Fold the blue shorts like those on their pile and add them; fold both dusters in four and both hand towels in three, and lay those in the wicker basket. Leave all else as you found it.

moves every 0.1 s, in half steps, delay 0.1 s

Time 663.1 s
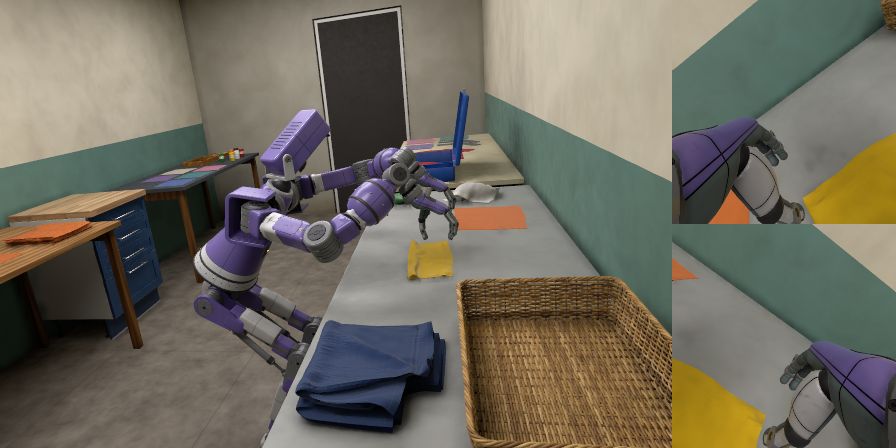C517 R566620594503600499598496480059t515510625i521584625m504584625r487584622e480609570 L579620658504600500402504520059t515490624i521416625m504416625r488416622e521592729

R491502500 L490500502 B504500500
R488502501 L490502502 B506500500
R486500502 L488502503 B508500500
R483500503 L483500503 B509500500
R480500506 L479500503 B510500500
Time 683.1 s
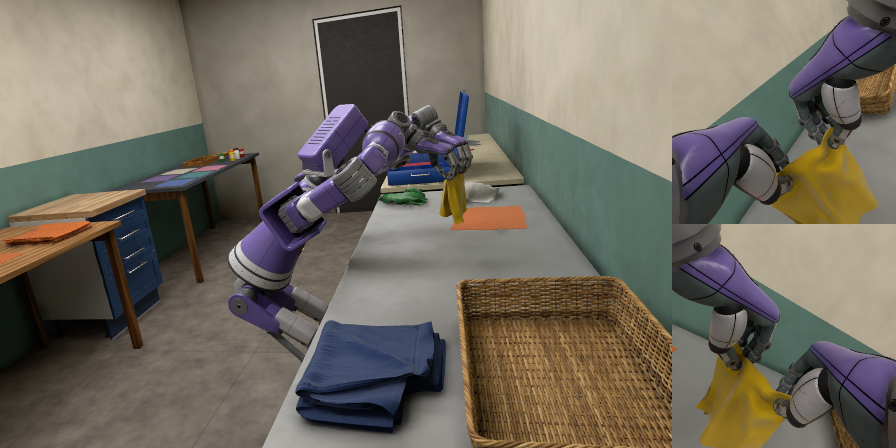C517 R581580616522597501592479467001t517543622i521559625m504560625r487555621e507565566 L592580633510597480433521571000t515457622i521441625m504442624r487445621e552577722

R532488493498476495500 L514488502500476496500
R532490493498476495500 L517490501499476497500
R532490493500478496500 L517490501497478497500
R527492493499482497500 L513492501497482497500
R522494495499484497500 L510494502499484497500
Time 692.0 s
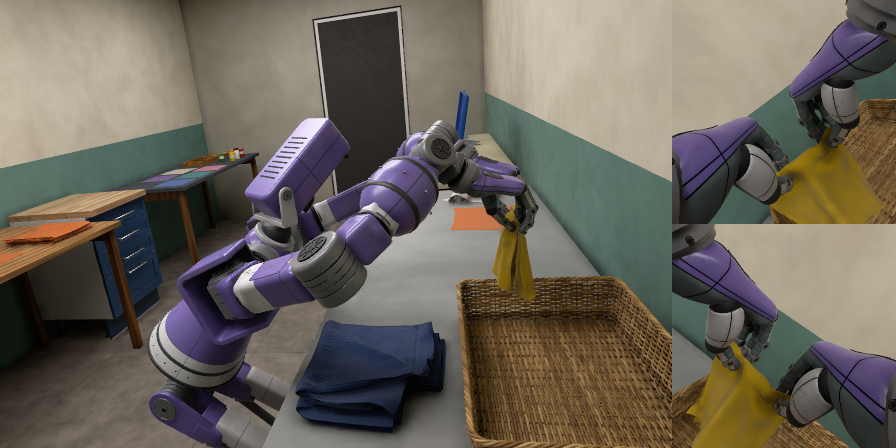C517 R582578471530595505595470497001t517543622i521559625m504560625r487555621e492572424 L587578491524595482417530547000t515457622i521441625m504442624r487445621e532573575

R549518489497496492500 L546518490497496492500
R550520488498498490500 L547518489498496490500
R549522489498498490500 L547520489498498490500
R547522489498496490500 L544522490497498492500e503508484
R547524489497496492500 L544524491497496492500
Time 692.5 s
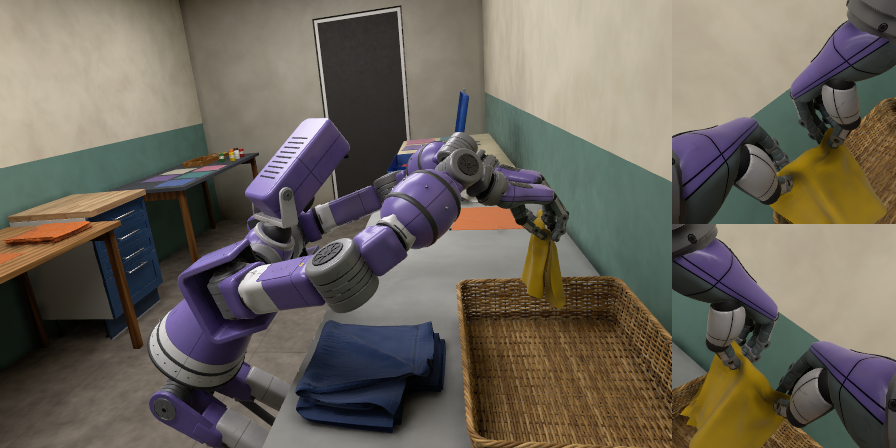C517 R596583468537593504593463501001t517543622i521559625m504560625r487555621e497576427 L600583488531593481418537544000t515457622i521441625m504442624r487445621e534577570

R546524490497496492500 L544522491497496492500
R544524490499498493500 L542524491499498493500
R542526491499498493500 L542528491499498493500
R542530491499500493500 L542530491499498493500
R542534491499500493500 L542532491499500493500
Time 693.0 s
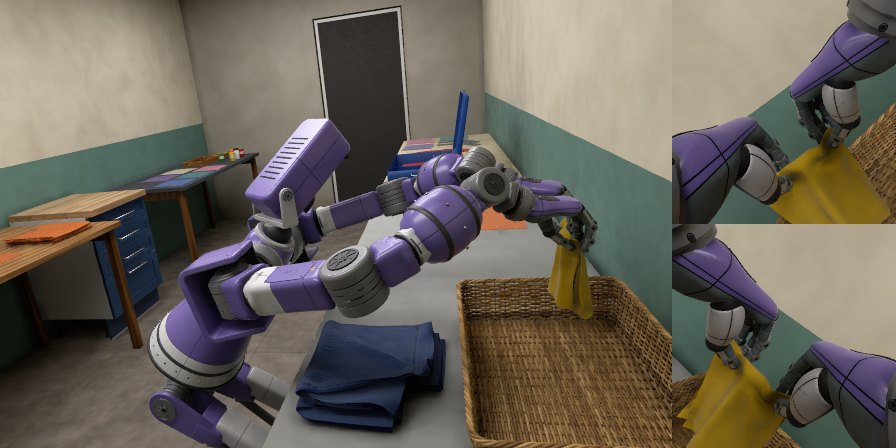C517 R608589465542591504591458504001t517543622i521559625m504560625r487555621e502581431 L612589485537591480419542541000t515457622i521441625m504442625r487445621e534581564

R541536492499500493500 L541534492499500493500
R539538492 L538538493498500495500
R536540492498500495500 L536540492498500495500
R535538492499500493500 L536540492498500495500
R529536494 L530534492498500495500
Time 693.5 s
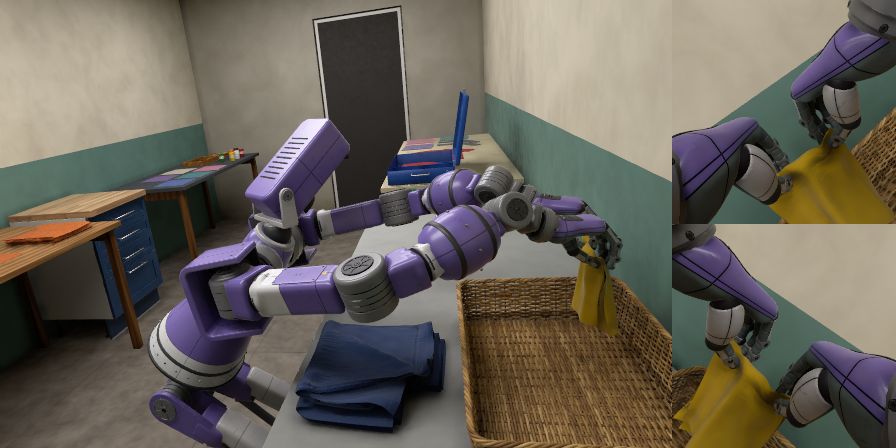C517 R619599463547588503588453505001t517543622i521559625m504560625r487555621e506587436 L623599483542588479422547541000t515457622i521441625m504442625r487445621e535587557

R523530493500502496500 L522530495
R514520498 L514518498499498497500
R508510497 L510512498
R504504500 L505506498501500498500
hold
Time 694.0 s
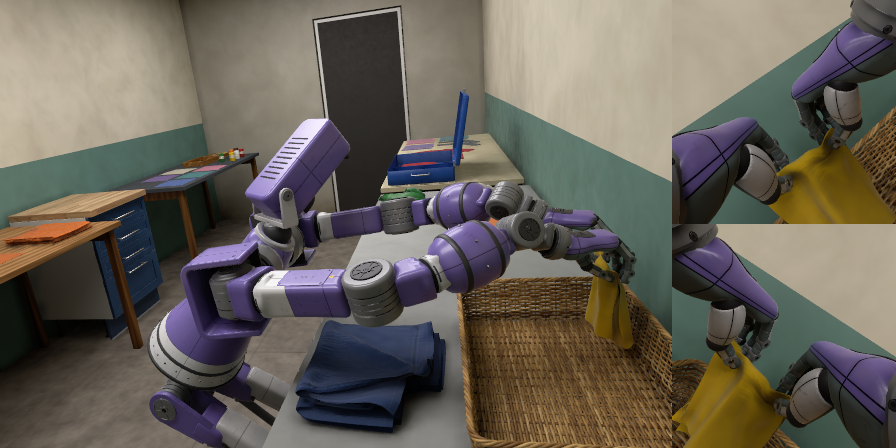C517 R624605462549587502587451505001t517543622i521559625m504560625r487555621e508591440 L628605482545587479423549540000t515457622i521441625m504442625r487445621e534590552

hold
hold
hold
hold
hold
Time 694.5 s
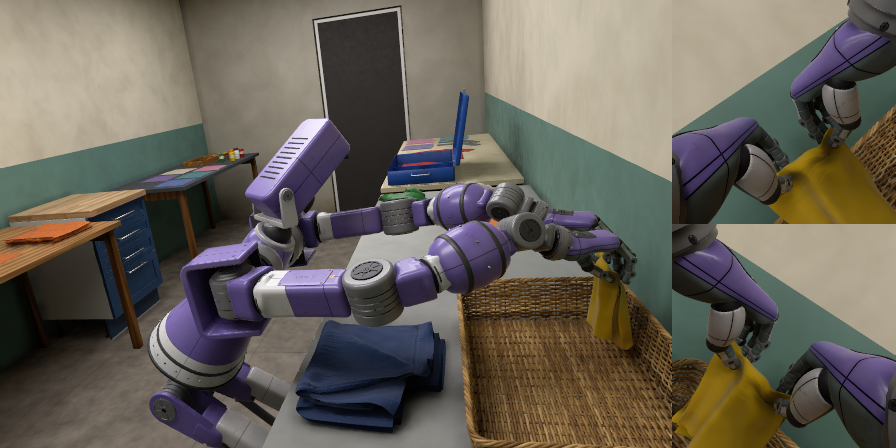C517 R624606462549587502587450505001t517543622i521559625m504560625r487555621e509591440 L629606482545587479423550540000t515457622i521441625m504442625r487445621e534591552

hold
hold
hold
hold
hold
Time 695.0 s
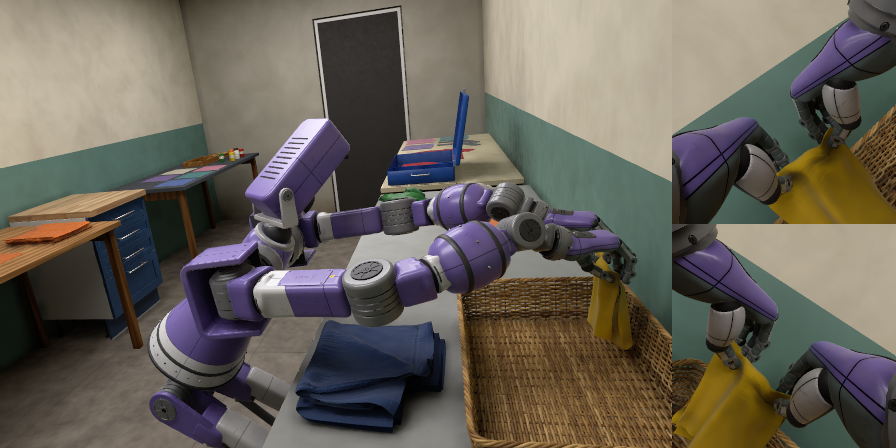C517 R624606462549587502587450505001t517543622i521559625m504560625r487555621e509591440 L629606482545587479423550540000t515457622i521441625m504442625r487445621e534591552

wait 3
R500504500 L500502500
R500508500 L500506500
R501514498 L502514501
R503518499499498497500 L502520501
R502524501 L502524501499500497500
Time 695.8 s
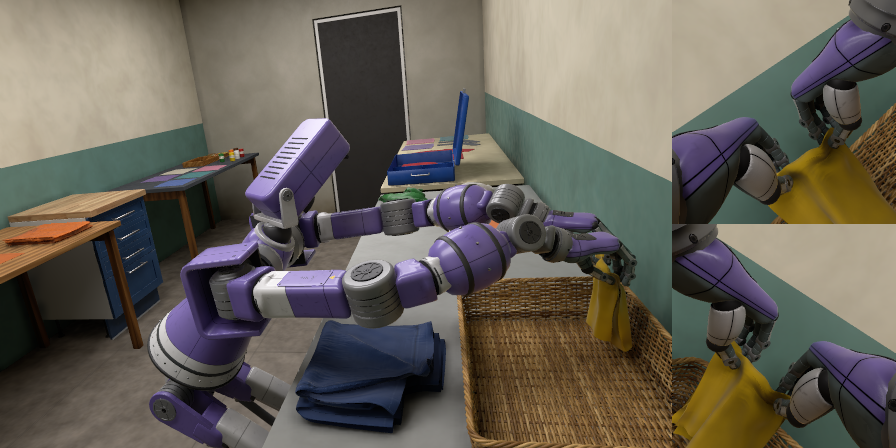C517 R624607462550587502587450505001t517543622i521559625m504560625r487555621e509592439 L629608482545587479423550540000t515457622i521441625m504442625r487445621e534592552

R500528500 L500528500
R500526500 L500528500
R498524499498500499500 L498522499
R491518500 L492518503e502506521
R483514503500500500500 L482516505e506504529
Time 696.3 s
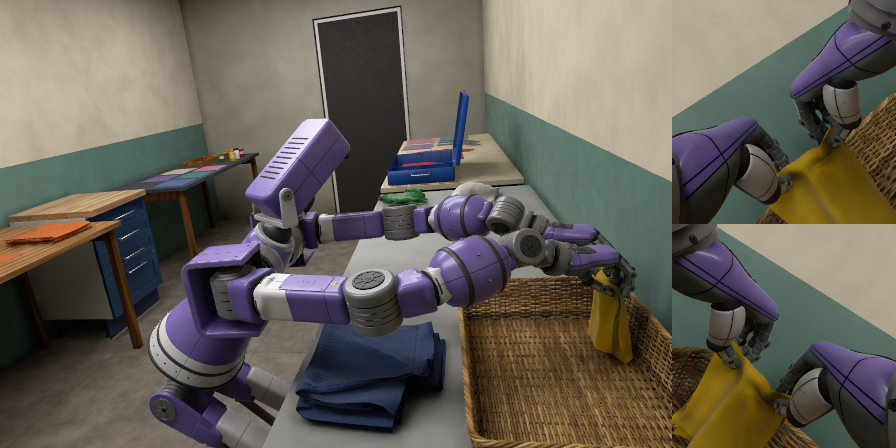C517 R625613462551586502586449506001t517543622i521559625m504560625r487555621e508595438 L629613482546586478424551540000t515457622i521441625m504442625r487445621e535595554

R475512506 L475512506
R469514506501500503500 L468512507499500502500
R469514506 L468512507500500504500
R471512506501500503500 L471514506
R473514505500500504500 L476514504501500503500
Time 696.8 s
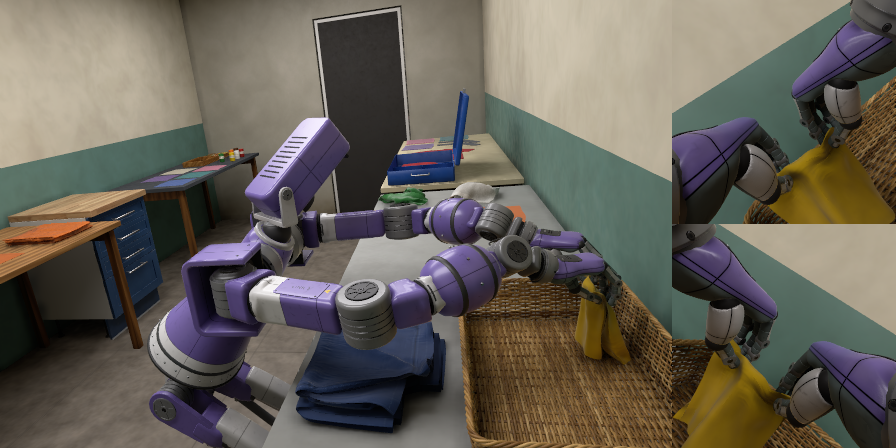C517 R618617463550587502586450506001t517543622i521559625m504560625r487555621e504597432 L622617484545587478423550540000t515457622i521441625m504442625r487445621e536597563

R476516504500500504500 L478516505500500504500
R479518503500500504500 L478518505500502504500
R478520505502500505500 L478520505502500505500
R479520503 L479520503502500505500
R479520503500500504500 L479520503
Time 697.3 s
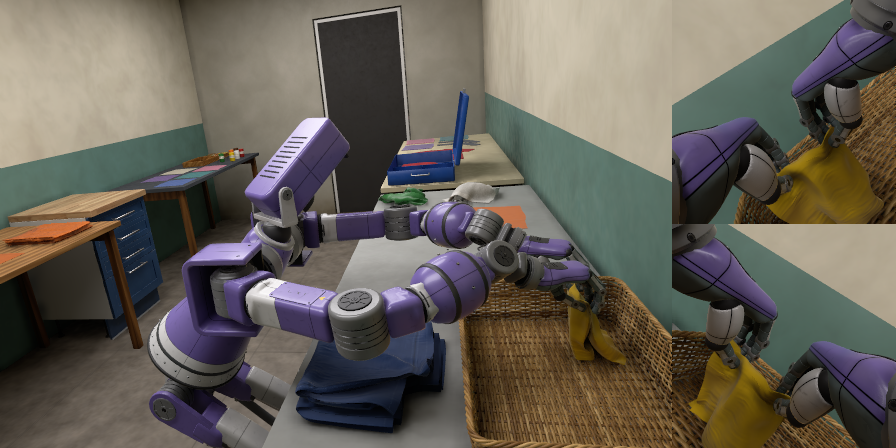C517 R612622465547588503588453505001t517543622i521559625m504560625r487555621e501599427 L616622485542588479421547540000t515457622i521441625m504442625r487445621e536600569

R480520504500500504500 L480520506500500504500
R480520506502500505500 L480520506502500505500e500502515
R480522504502500505500 L480522504502500505500e500500513
R480522504502500505500 L480522504502500505500
R480522504502500505500 L480522504501500507500
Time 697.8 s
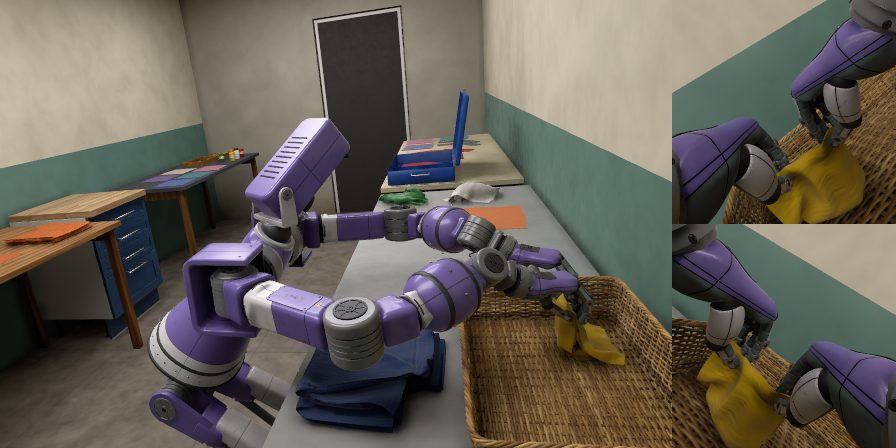C517 R606627466543590504590456505001t517543622i521559625m504560625r487555621e498601424 L610627486539590480420544541000t515457622i521441625m504442625r487445621e536602572

R480520504501500507500 L481520502501500507500
R480522504501500507500 L481522502501500507500
R481524502501500507500 L480524504
R483524503501500507500 L482522505502500505500
R483522503501500507500 L483522503501500507500
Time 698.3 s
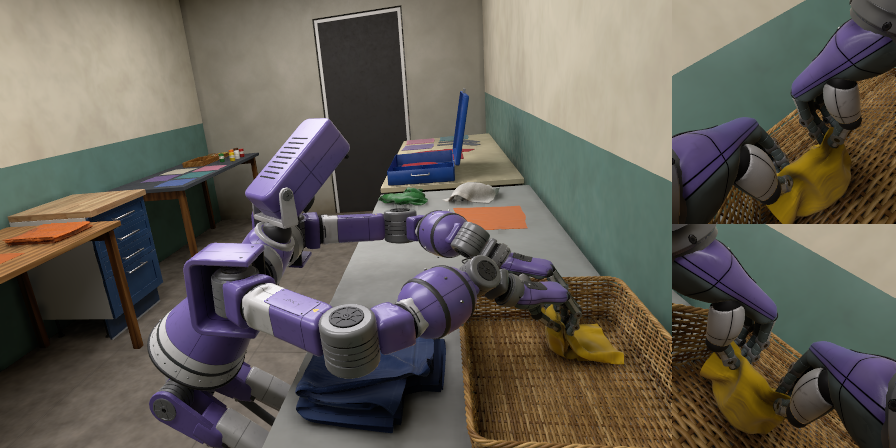C517 R601633467538592505592461504001t517543622i521559625m504560625r487555621e496603422 L605633487534592480418539541000t515457622i521441625m504442625r487445621e536605575

R483522503 L483522503501500507500
R480522504501498507500 L480524504501500507500
R480522504502500510500e495498496 L482522505503500508500
R480522504502500510500e495496496 L482522505502500510500
R483520503502500510500 L481520502502500510500
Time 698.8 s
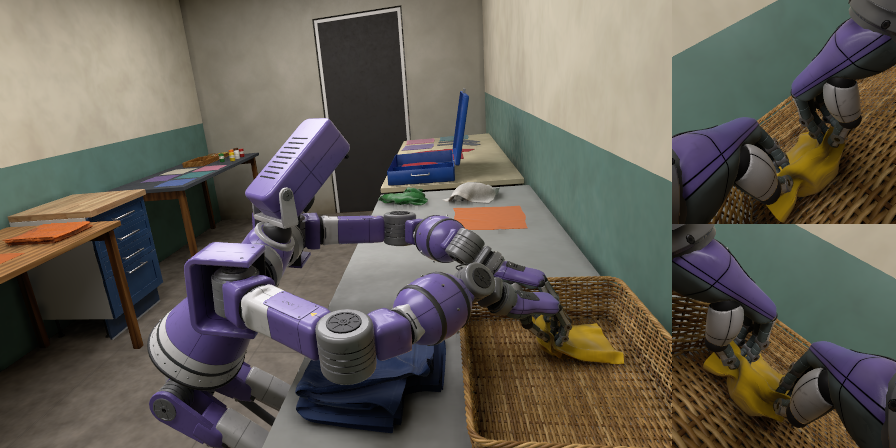C517 R596639468532594506595468504001t517543622i521559625m504560625r487555621e495604421 L600639488528594482415533541000t515457622i521441625m504442624r487445621e536607577

R483520503502500510500 L481520502502500510500
R485518504501500507500 L485518504503500508500
R488514503502500505500 L488514503501500507500
R493510501500500504500 L493508501
R496506500 L496504500
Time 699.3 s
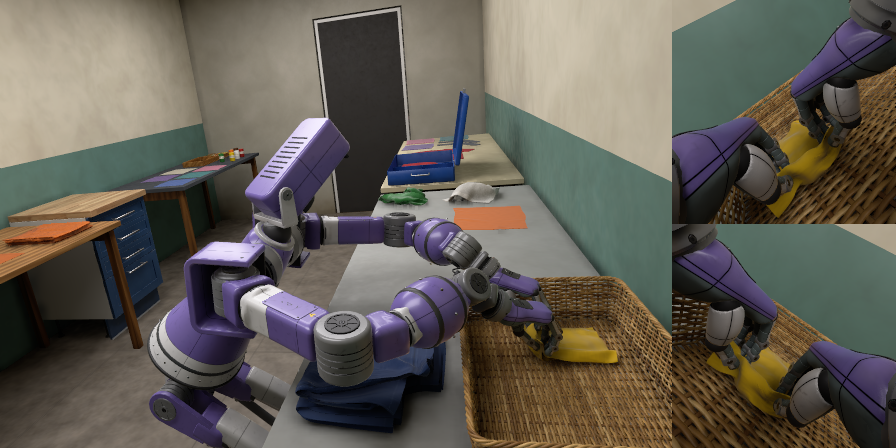C517 R591644469526596507596474503001t517543622i521559625m504560625r487555621e494604420 L595644489521596484413526542000t515457622i521441625m504442624r487445621e535608578

hold
hold
hold
R500500500502500501500t500509496
Ri499492497 L502500501501502503500t502491497m500503499
R503500499t499505498i499494498m500497499r500501500 Lt501495498i500506498m500502499r500499500
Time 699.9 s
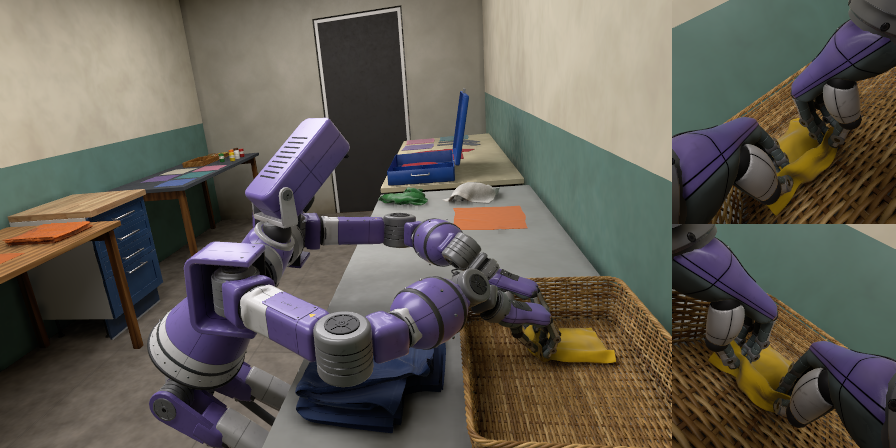C517 R591645469524597507597475503001t517543622i521559625m504560625r487555621e494605420 L595645489520597483413525542000t515457622i521441625m504442624r487445621e535608578

Rt498496501i500499500m500501500r500505500 L503500499t500504501i500501500m500499500r500495500
R502500501499500502500t498490502i500503500m500503500r500507500 Lt500511502i500497500m500497500r500492500
R502500501t498489502 Lt500511503m500497501r500494500
Rt499488501i500506500m500504500r500506500 L503500499t500512502i500494501m500494501r500494500
Rt500495501i500503501m500502501r500503500 Lt500505501i500497501m500497501r500497500
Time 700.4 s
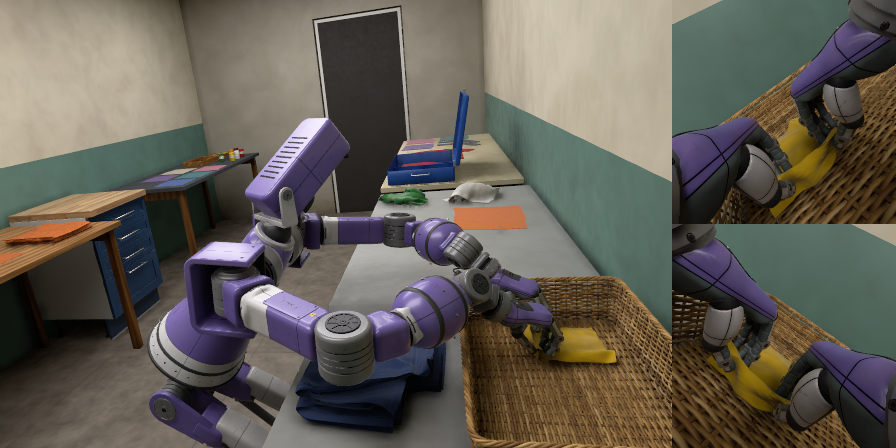C517 R591645469523597507597476503011t515535624i521560625m504562625r487561621e494604420 L595645489519597484413524543011t515465624i521439625m504439625r487439621e535608577

R502500501502500501500t500494500i500505500m500505500r500505500 Lt500505500i500495500m500495500r500495500
R503500499t500498500i500503500m500503500r500503500 L502500501501500503500t500501500i500499500m500499500r500499500
Rt500495500i500506500m500505500r500506500 Lt500505500i500494500m500495500r500495500
Rt500498500i500502500m500502500r500502500 L503500499t500501500i500499500m500499500r500499500
R502500501t500494500i500505500m500505500r500505500 Lt500506500i500494500m500494500r500493500
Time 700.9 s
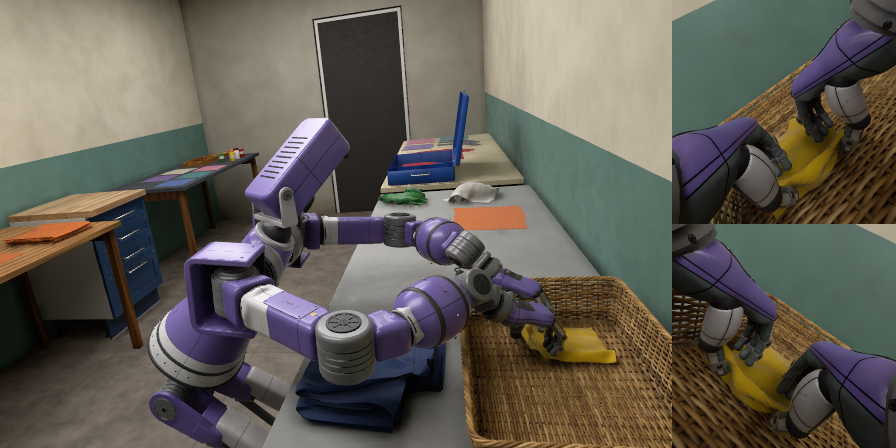C517 R592645469523597508597477503025t515527624i521567625m504567625r487567621e495604420 L596645489518597484413523543024t515473625i521434626m504434625r487434621e536608577

R502500501499500502500t500498500i500502500m500502500r500502500 Lt500501500i500499500m500499500r500499500
R497500501501500503500t501496500i500504500m500504500r500504500 L497500501499500502500t500505500i500496500m500495500r500496500
R491500500501500503500 L492500503500500504500t500501500i500499500m500499500r500499500
R481498502502500505500t500497500i500502500m500503500r500502500 L482500505502500505500t500504500i500497500m500497500r500496500
R473498505502500510500i500502500r500502500 L473498507503500508500t500501500i500499500m500499500r500499500
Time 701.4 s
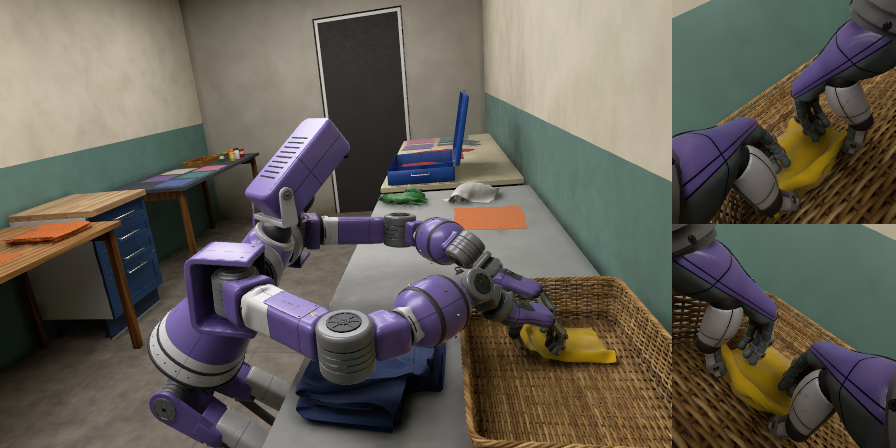C517 R591645469522597508598478503035t515522624i521572625m504572625r487573621e495604420 L595645489516597484412521543034t515478625i521429626m504428626r487428621e536608577

R466494507503500512500t500498500i500502500m500502500r500502500 L467496509503500512500t500504500i500497500m500497500r500497500e501486512
R467492505502500514500t500498500i500503500m500502500r500503500 L467492509502500514500t500501500i500499500m500499500r500499500
R472484503503500512500t500498500 L474486508503500512500t500503500i500497500m500497500r500497500
R479478502502500510500t500498500i500502500m500502500r500502500 L481476507502500510500t500501500i500499500m500499500r500499500
R486466502502498510500t500498500 L487464505502500510500t500503500i500497500m500497500r500498500
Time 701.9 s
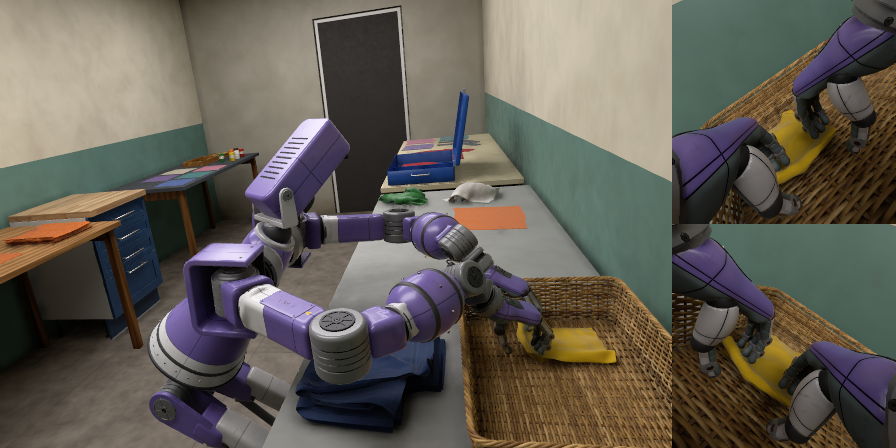C517 R583643470512599511599488502041t515519624i521576625m504575625r487576621e493602418 L587643491507599486411512543039t515480625i521426626m504426626r487425621e536605580

R491454500500498509500i500501500 L489456504502500510500t501501500i500499500m500499500
R494452499499500506500m500501500 L495452502t501502500i500498500m500498500r500498500
R496454498498502504500t500499500i500501500r500501500 L498454504503498503500
R500458496499504502500 L503456503
R502458496499504502500t500499500m500501500 L503458503502498501500t500501500i500499500m500499500r500499500
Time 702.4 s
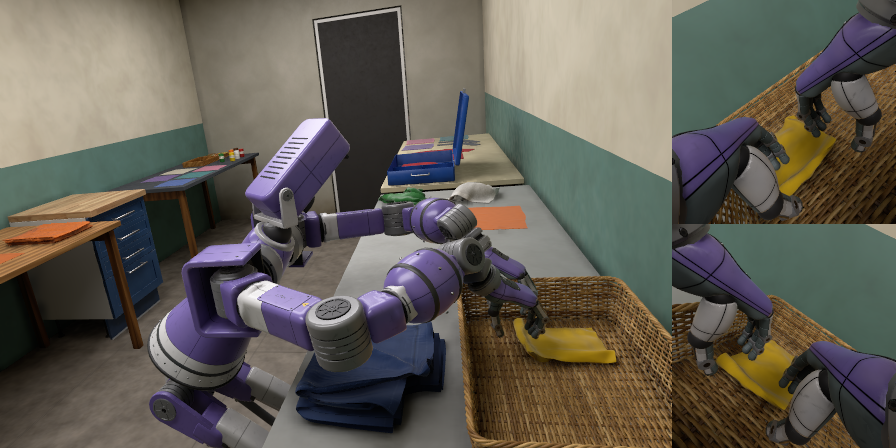C517 R580632470506599511600494502045t515517624i521577625m504577625r487577621e493596419 L585632492501599488410506543045t515483625i521423626m504423626r487423621e536599579

R502458495497504501500 L503458503503496499500e500470491
R502456495t500499500i500501500r500501500 L505456502503496499500t500501500i500499500e498468495
R505458494498504499500 L507458503
R505460494t500499500m500501500 L507460503502498501500t500501500i500499500m500499500r500499500
R510456493499504502500 L512456503503496499500
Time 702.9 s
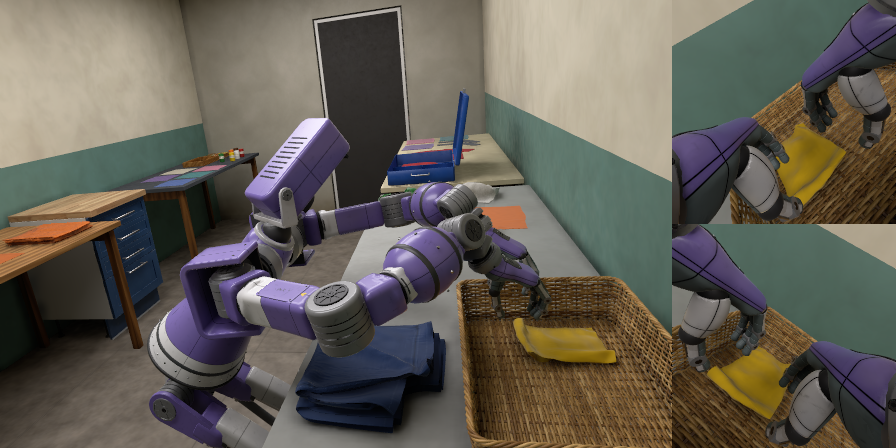C517 R581621468505599509600495499047t515516624i521578625m504578625r487578621e494591420 L586621493501599490409505541047t515484625i521422626m504422626r487422621e536593577

R510456492499504502500t500499500i500501500r500501500 L512456503503496499500t500501500
R511458490497504501500 L514460504
R513460491497504501500 L516460503503498499500
R513466491 L516466503
R511474494498502499500 L514474502502498501500t500501500i500499500m500499500r500499500
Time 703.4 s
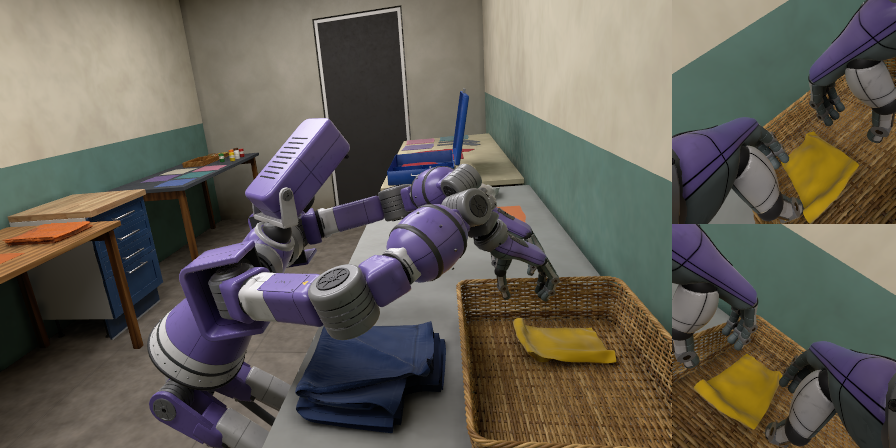C517 R584610466504600508600496495049t515515624i521579625m504579625r487579621e497585424 L590610494501600492408505538048t515485625i521422626m504421626r487421621e535586573

R509482495 L511482501
R506490496 L506488501500498500500
R503496497
L502498501
hold
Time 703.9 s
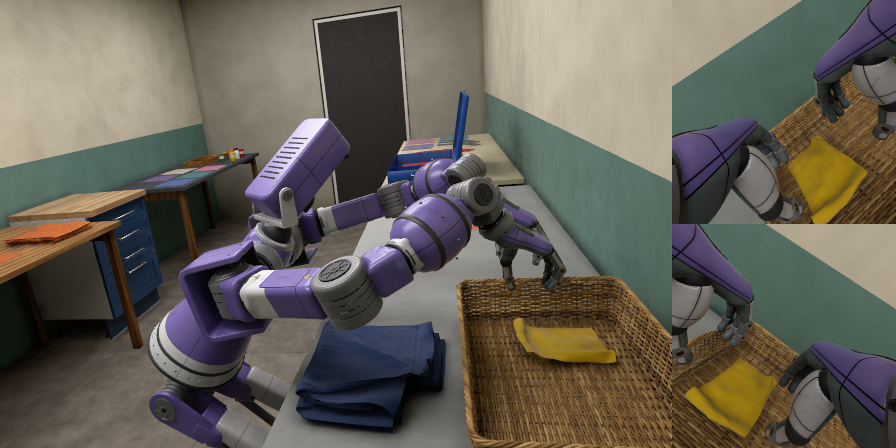C517 R586606465505600507600496494049t515515624i521579625m504579625r487579621e498583426 L592605495501600492407504537050t515485625i521421626m504420626r487420621e535584571

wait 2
B500501500
B500502500
B500504500
B500506500
B500507500
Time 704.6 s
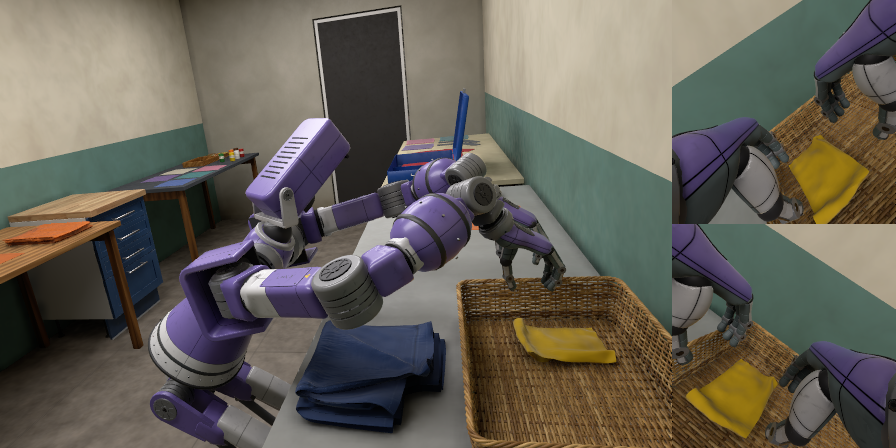C517 R586606466505600507600495494049t515515624i521579625m504579625r487579621e498583426 L592606496501600492407504537050t515485625i521421626m504420626r487420621e535584571

B499508500
B499510500
B500512500
B500514500
B499515500
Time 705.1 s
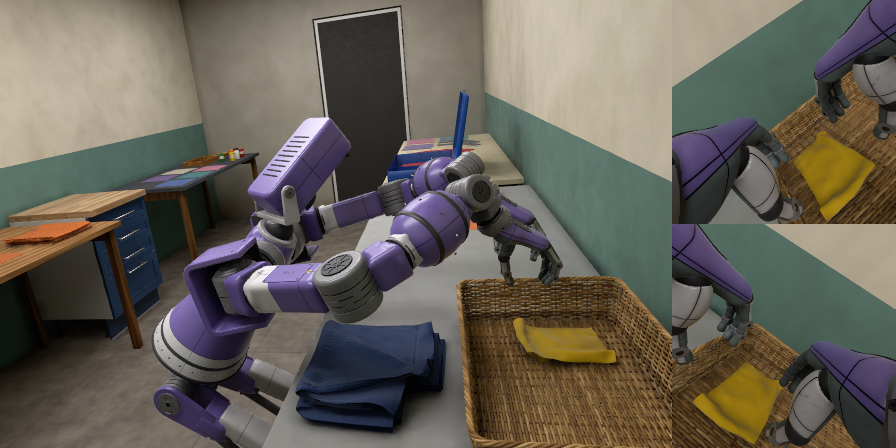C517 R587606472505600507600495494049t515515624i521579625m504579625r487579621e499583433 L593606502501600492407504537050t515485625i521421626m504420626r487420621e536584578

B499516500
B499518500
B499519500
B499521500
B500522500
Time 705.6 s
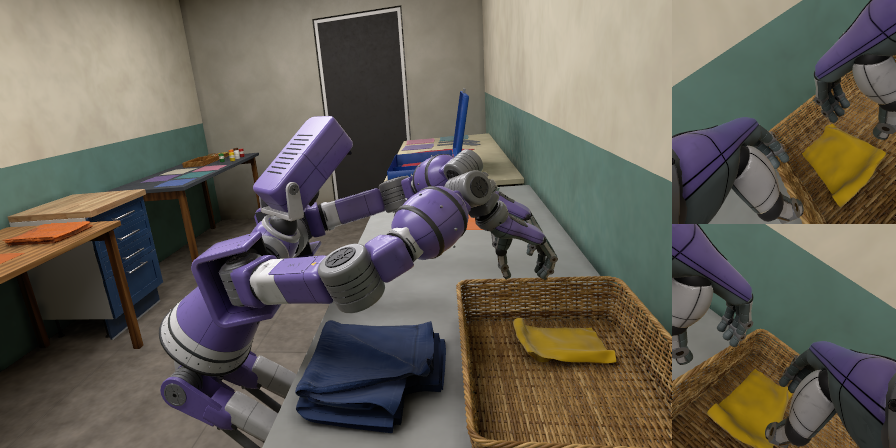C517 R588606480505600507600495494049t515515624i521579625m504579625r487579621e500583440 L594606510501600492407504537050t515485625i521421626m504420626r487420621e537584585

B500523499
B499524499
B499526500
B499528500
B499529500
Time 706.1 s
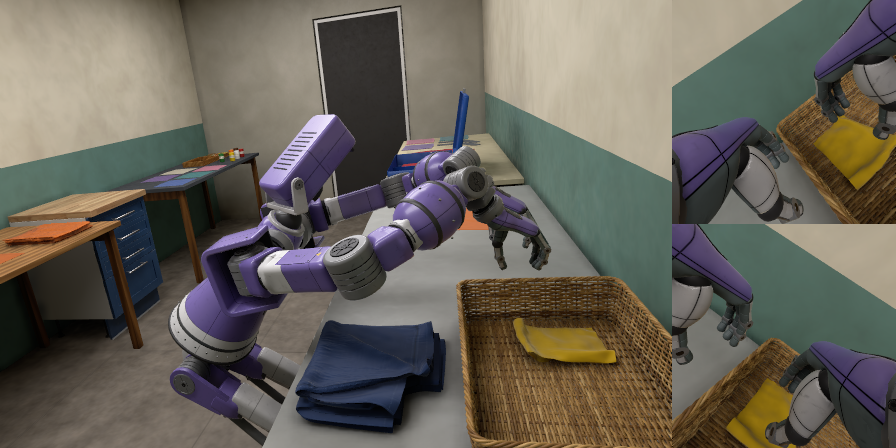C517 R590605493505600507600495494049t515515624i521579625m504579625r487579621e502583452 L596605523501600492407504537050t515485625i521421626m504420626r487420621e539584597

B498529500
B498530500
B499532500
B499533500
B499534500
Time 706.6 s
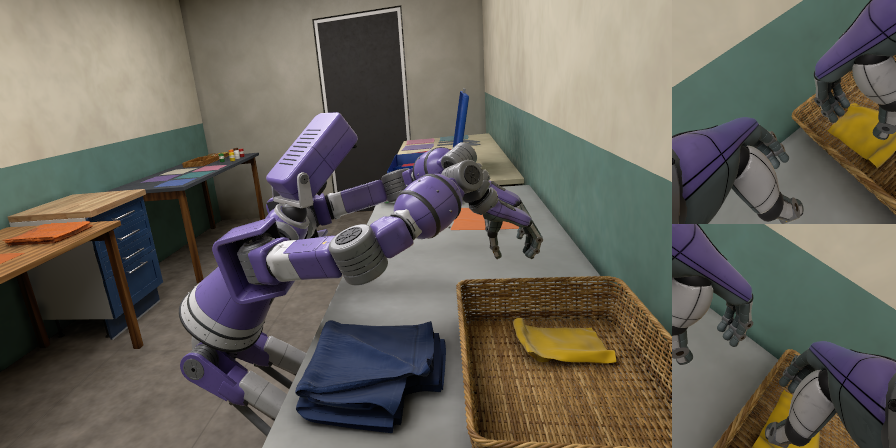C517 R593605509505600507600495494049t515515624i521579625m504579625r487579621e504583468 L599605539501600492407504537050t515485625i521421626m504420626r487420621e542584613

B499535499
B499535499
R500500500 B498537500
B498538500
B498539500
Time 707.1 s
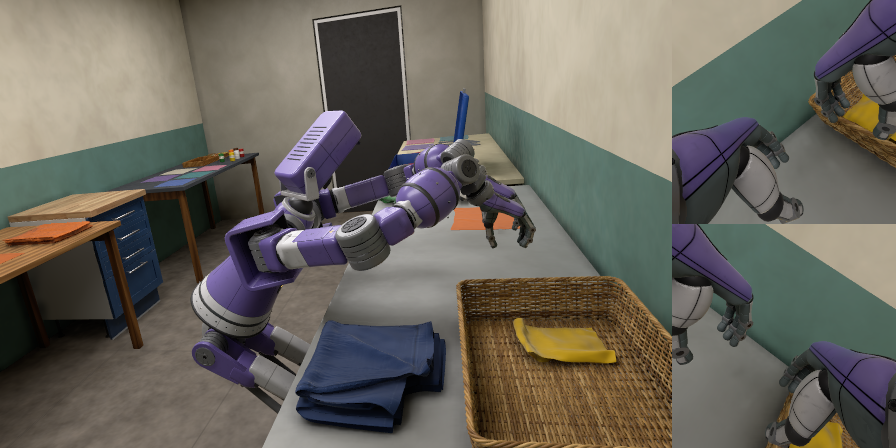C517 R596606527505600507600496494049t515515624i521579625m504579625r487579621e507583486 L602606557501600492407504537050t515485625i521421626m504420626r487420621e545584631

B499539500
B499540500
B499540499
B498541499
B498542500
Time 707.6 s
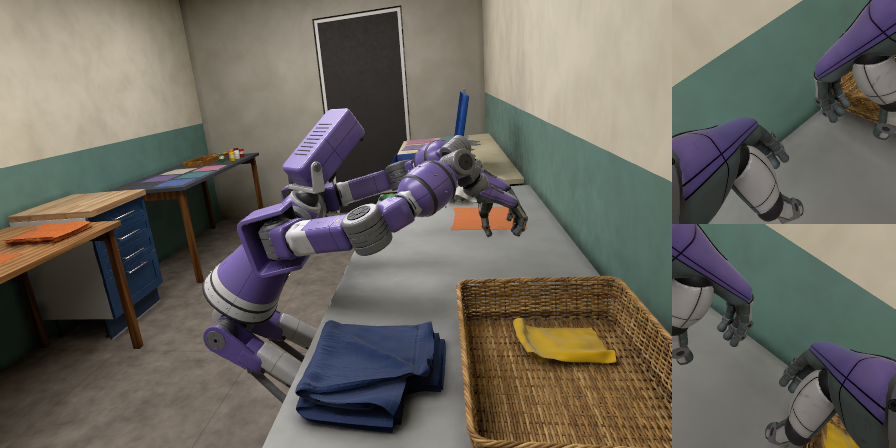C517 R599606548505600507600495494049t515515624i521579625m504579625r487579621e510583506 L605606577501600492407504537050t515485625i521421626m504420626r487420621e548584651

B498541500
B498541500
B499542500
B499543500
B498543499
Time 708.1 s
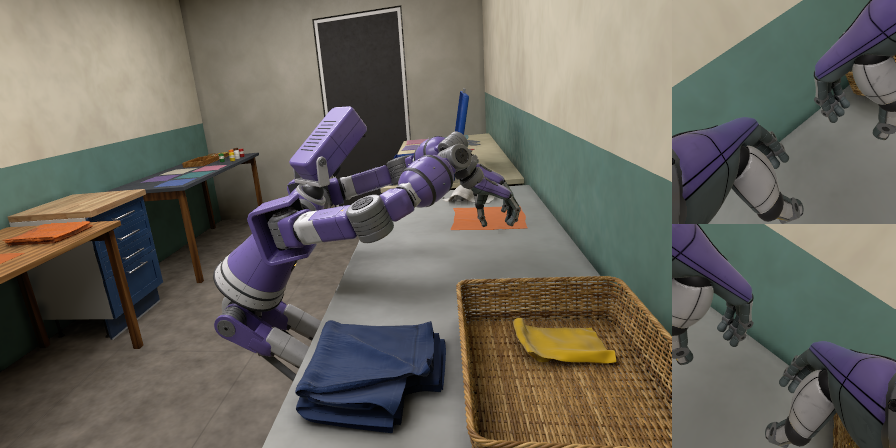C517 R602605569505600507600495494049t515515624i521579625m504579625r487579621e514583528 L609605599501600492407504537050t515485625i521421626m504420626r487420621e552584673

B498542499
B498542500
B498543500
B498543500
B499542500
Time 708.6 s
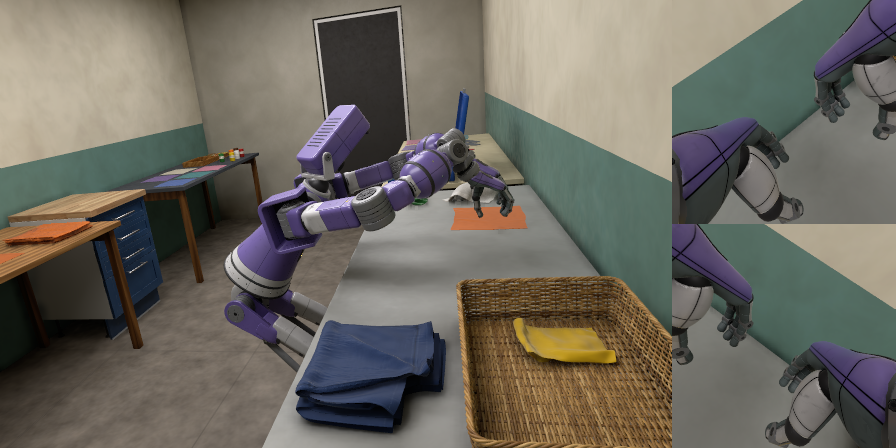C517 R606606592505600507600495494049t515515624i521579625m504579625r487579621e517583551 L612606622501600492407504538050t515485625i521421626m504420626r487420621e555584695

B499542500
B499541499
B498541499
B498541500
B498541500
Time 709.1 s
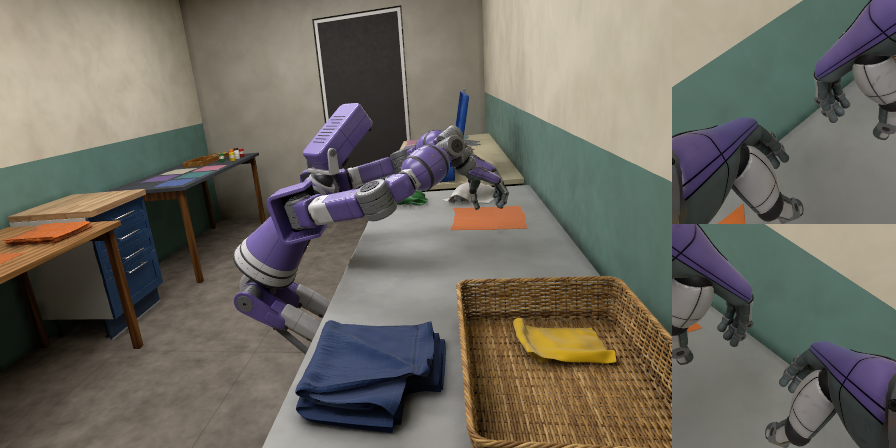C517 R609606613505600507600495494049t515515624i521579625m504579625r487579621e521583572 L616606643501600492407504538050t515485625i521421626m504420626r487420621e559584717

B499541500
B499539500
B498539500
B498538499
B498539499
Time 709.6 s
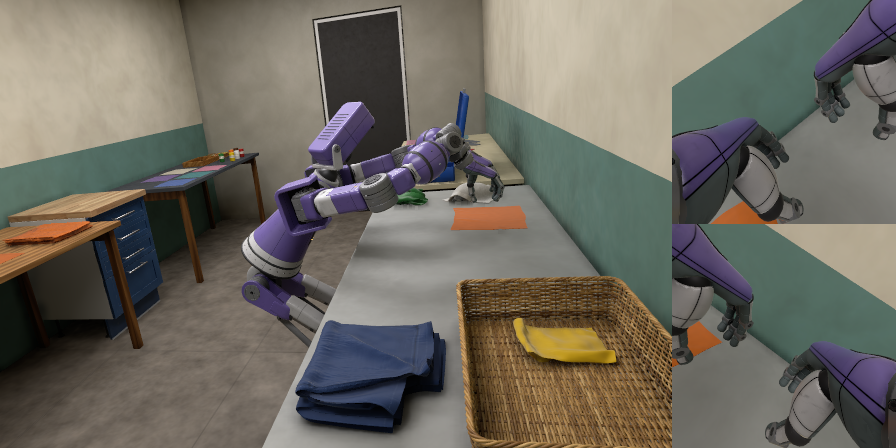C517 R613606635505600507600495493049t515515624i521579625m504579625r487579621e525583597 L619605665501600492407504538050t515485625i521421626m504420626r487420621e563584742

B499537500
B499536500
B499535500
B498534500
B498533500
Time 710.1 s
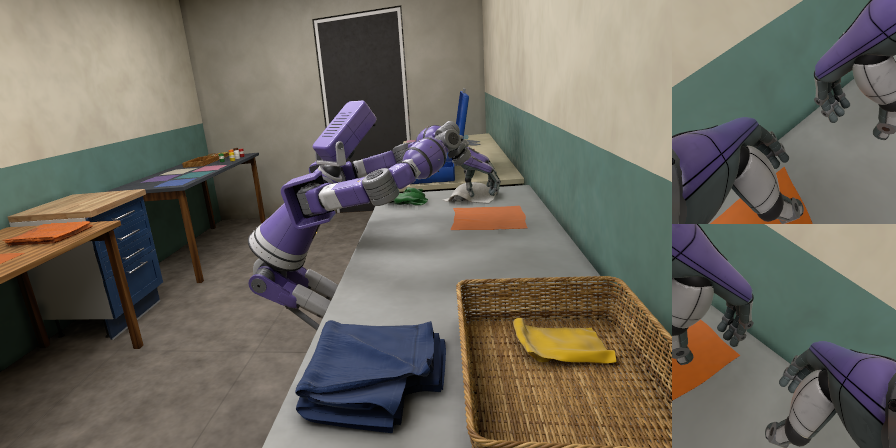C517 R616606652505600507600495493049t515515624i521579625m504579625r487579621e527583612 L622606682501600492407504538050t515485625i521421626m504420626r487420621e566584757

B499532500
B499530500
B499530500
B499529499
B499528499
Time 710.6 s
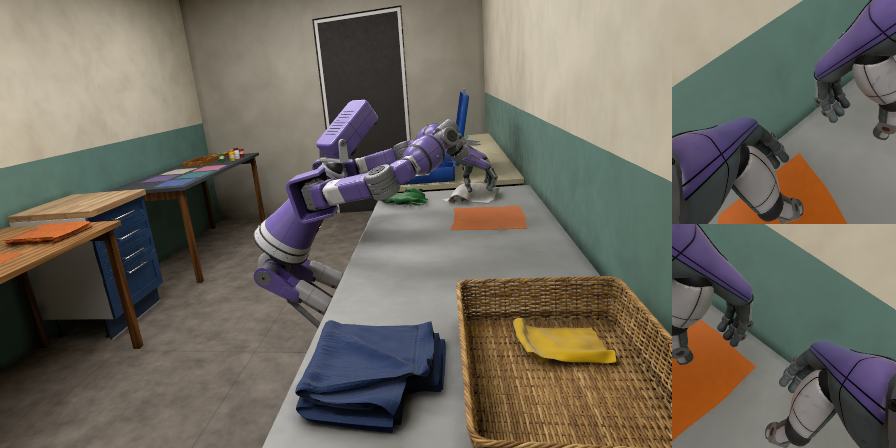C517 R618606669505600507600495493049t515515624i521579625m504579625r487579621e530583629 L625606698501600492408504538050t515485625i521421626m504420626r487420621e568584773

B499526500
B499525500
B499524500
B499522500
B499521500
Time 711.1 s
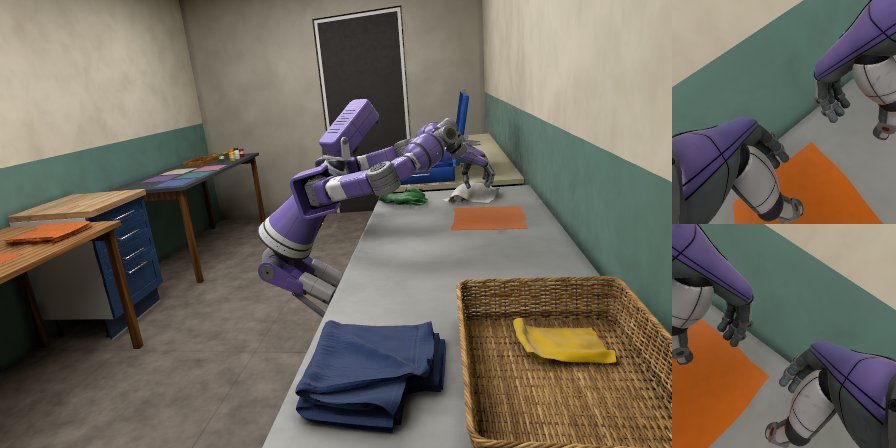C517 R621605682505600507600495493049t515515624i521579625m504579625r487579621e532583642 L627605712501600492408504538050t515485625i521421626m504420626r487420621e571584787

B499520500
B499518500
L500500500 B500516500
B500515500
B500514500
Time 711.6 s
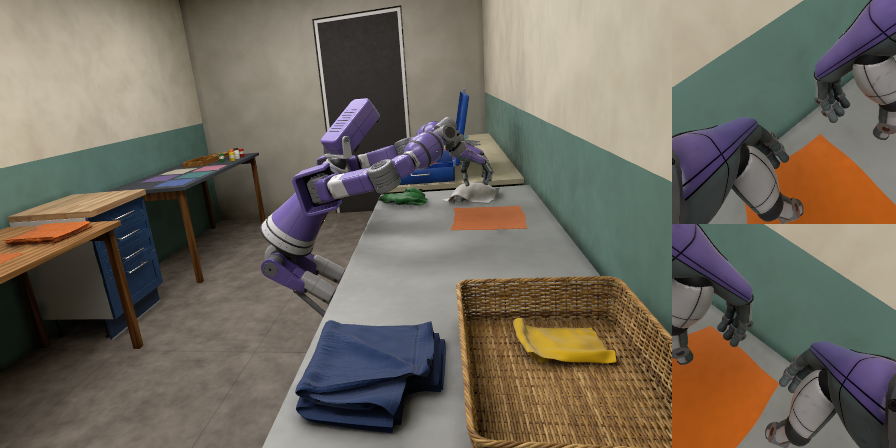C517 R622605691505600507600495493049t515515624i521579625m504579625r487579621e534583652 L629605721501600492408504538050t515485625i521421626m504420626r487420621e572584797

B499512500
B499510500
B499508500
B500507500
B500506500
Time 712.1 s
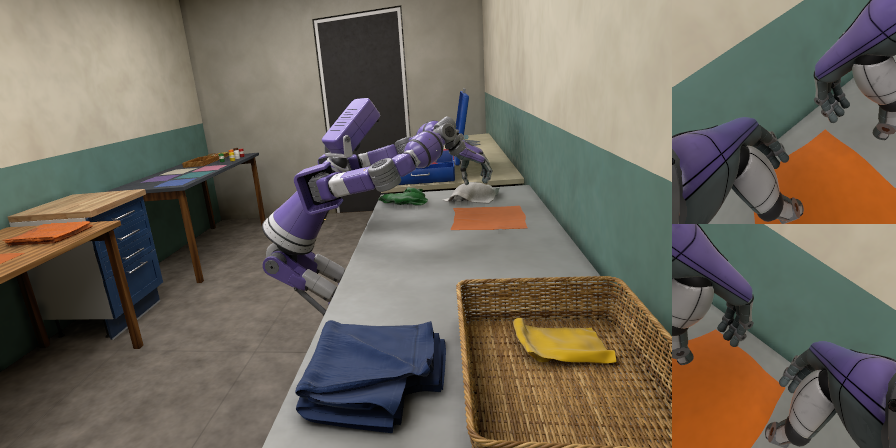C517 R623605697505600507600495493049t515515624i521579625m504579625r487579621e535583658 L630605727501600492408504538050t515485625i521421626m504420626r487420621e573584803

B500505500
hold
hold
hold
R501504498 L503504503
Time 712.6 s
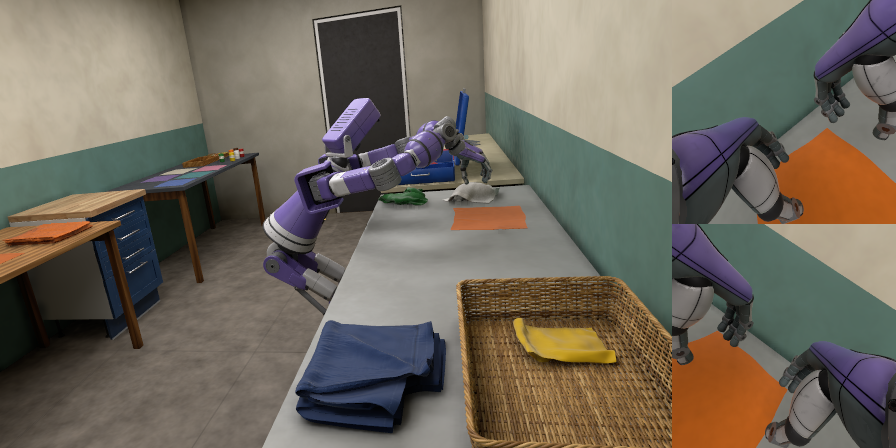C517 R623605698505600507600495493049t515515624i521579625m504579625r487579621e535583660 L630606728501600492408504538050t515485625i521421626m504420626r487420621e574584805

R502508501500502500500t500498500i500501500m500501500r500501500 L505508509500498500500t500501500i500499500r501499500
R504514500499504502500 L511514518502498501500
R507520499497504501500i500502500m500502500r500502500 L514520526502496501500t500502500i500498500m500499500r500498500
R509528500497506501500 L521528536502494501500
R511534501497508503500t501498500i500502500m500502500r500502500 L525536542504494500500t500502500m500498500r500498500
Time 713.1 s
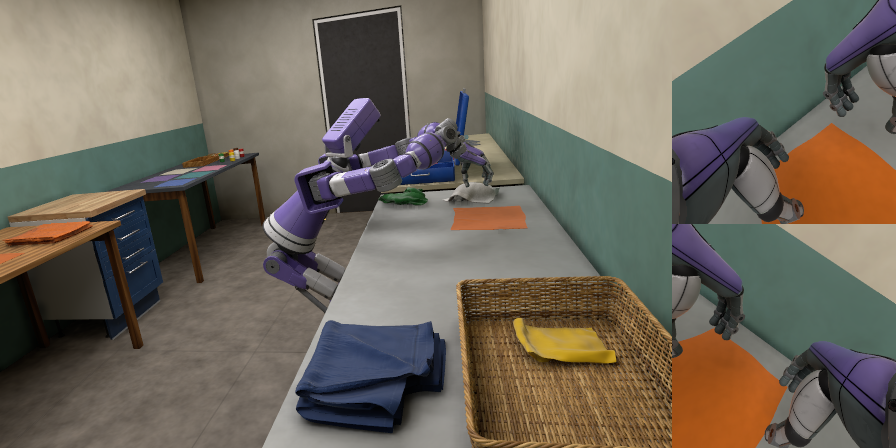C517 R625610698504600505599496490052t514513624i521581625m504580625r487581621e536584661 L633610734501600493406503535052t515487625i521419626m504420626r487419621e574586808

R512538499497510503500 L527538547504494500500
R512538497497510503500t500498500i500502500m500502500r500502500 L527538547504494502500t500502500i500498500m500498500
R512540499497510503500 L527538547504494502500r500499500
R513538500497510503500t500498500i500502500m500502500r500502500 L527538547504494500500t500502500m500498500r500498500
R512538499497508501500 L527538547504492500500e497512525
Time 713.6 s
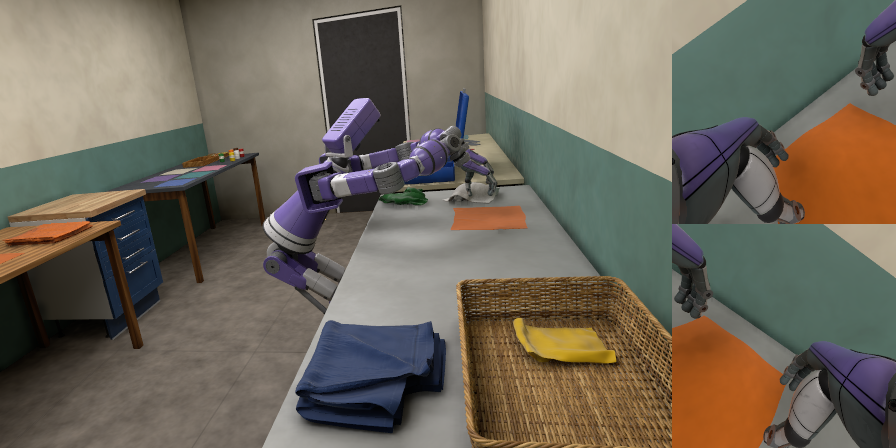C517 R627619698502600502598498482056t515511624i521583625m504583625r487583621e538587663 L639619745501600497405501531056t515489625i521417626m504418626r488417621e574591813

R512536499497508501500 L527536543503492499500i500499500
R509532500497508501500 L522532539502494501500m500499500
R506524501499506502500 L516526532502496501500
R505516498499504502500 L512516521
R503510499 L506510511502498501500
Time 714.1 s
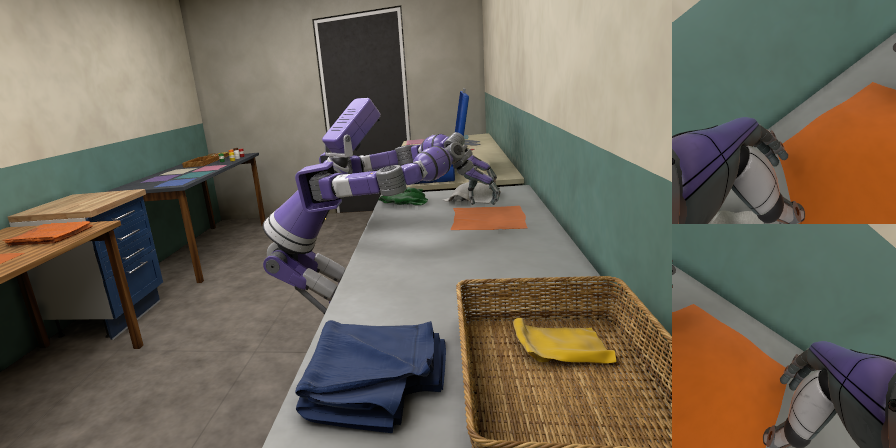C517 R630627697501600501597499476058t515510624i521584625m504584625r487584621e540590665 L645627755500600499403501526059t515490625i522417626m504416626r488416621e574594819

R502506501 L504504506
hold
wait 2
R501502498 L501504498
R501508498 L501508498
R502516496 L503516499
